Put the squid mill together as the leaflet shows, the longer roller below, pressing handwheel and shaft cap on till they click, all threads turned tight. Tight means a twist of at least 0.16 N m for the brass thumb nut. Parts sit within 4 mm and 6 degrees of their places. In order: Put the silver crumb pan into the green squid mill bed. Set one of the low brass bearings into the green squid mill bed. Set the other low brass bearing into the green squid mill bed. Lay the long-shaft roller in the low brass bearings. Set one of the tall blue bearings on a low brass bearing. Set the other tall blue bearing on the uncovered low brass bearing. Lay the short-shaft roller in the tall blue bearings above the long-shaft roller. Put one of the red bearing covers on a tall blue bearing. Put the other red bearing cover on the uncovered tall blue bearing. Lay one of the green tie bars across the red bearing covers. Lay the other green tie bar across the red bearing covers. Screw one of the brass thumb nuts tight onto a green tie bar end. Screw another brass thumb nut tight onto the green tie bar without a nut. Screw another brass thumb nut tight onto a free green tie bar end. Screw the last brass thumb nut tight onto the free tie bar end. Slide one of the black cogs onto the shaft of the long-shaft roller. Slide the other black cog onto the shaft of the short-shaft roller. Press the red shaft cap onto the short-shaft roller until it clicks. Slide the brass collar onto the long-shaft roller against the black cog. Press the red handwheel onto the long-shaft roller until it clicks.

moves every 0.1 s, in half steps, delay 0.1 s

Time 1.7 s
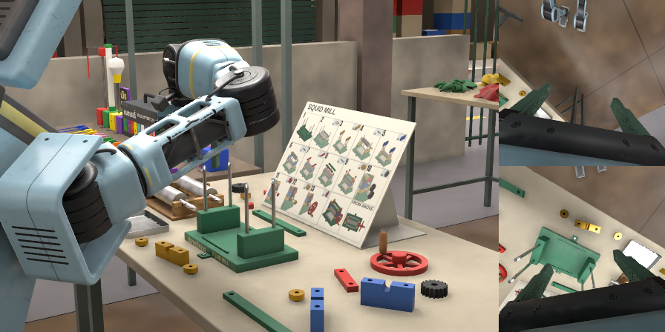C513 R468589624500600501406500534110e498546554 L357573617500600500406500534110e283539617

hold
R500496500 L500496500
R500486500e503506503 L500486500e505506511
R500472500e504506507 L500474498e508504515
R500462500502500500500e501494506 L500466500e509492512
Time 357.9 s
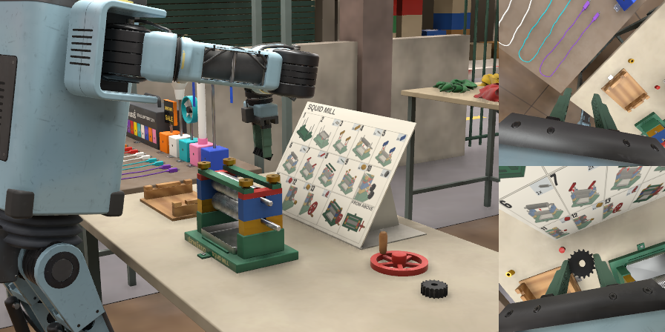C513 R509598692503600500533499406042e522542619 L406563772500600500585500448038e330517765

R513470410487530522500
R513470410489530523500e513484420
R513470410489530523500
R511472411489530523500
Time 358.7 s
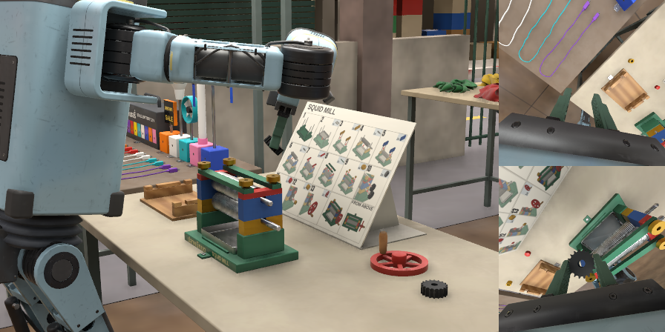C513 R514586654467594493490489401042e525537584 L406562772500600500585500448038e330517765

R509480418494530524500
R507484418496530524500
R507488418496530524500
R505492419496528524500
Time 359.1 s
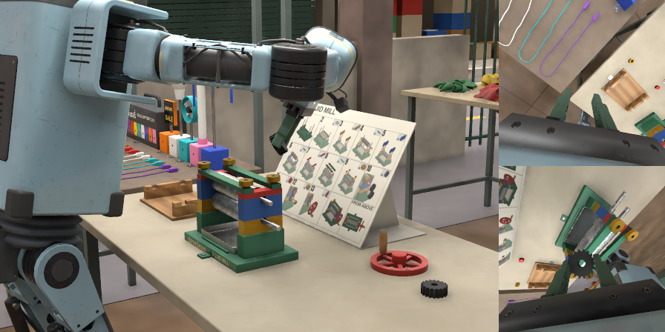C513 R515582636450587499471483406042e520535565 L407563772500600500585500448038e330517765

R505496420497528523500
R506504422499530521500
R506510424499532521500
R505518427501530522500
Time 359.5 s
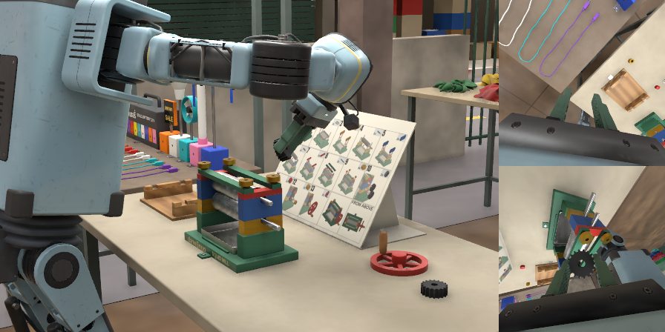C513 R516582618437577511454475415042e512533549 L407563772500600500585500448038e330517765

R503528429501530522500
R502536434501532520500
R502544440503532520500
R501552446505532519500
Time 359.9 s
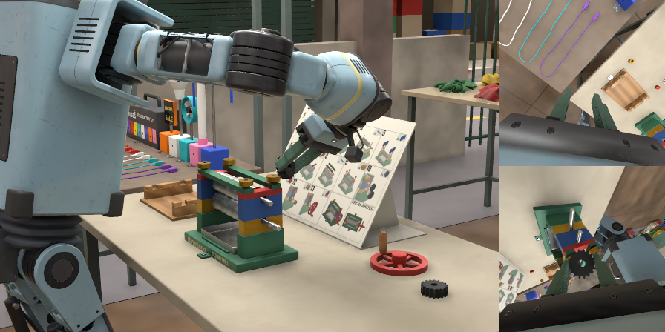C513 R517588603430566528440467427042e504529538 L407563772500600500585500448038e330517765

R502558450504532517500
R502564456504532517500
R501566463506532517500
R503568468508532515500
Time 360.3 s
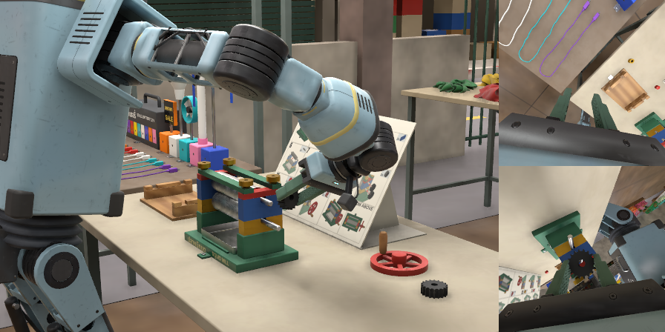C513 R517601593431554547429461442042e500528535 L406563772500600500585500448038e330517765

R503564472507532513500
R503550479504524509500
R501534487503516505500
R501516496
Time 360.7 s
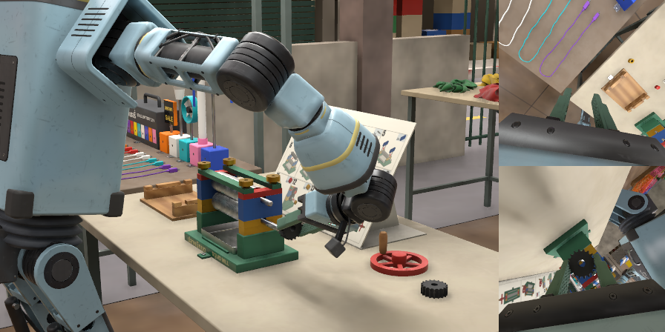C513 R518614587438546563422457455042e502532536 L407562772500600500585500448038e330517765

hold
hold
hold
R494502508
R488504517
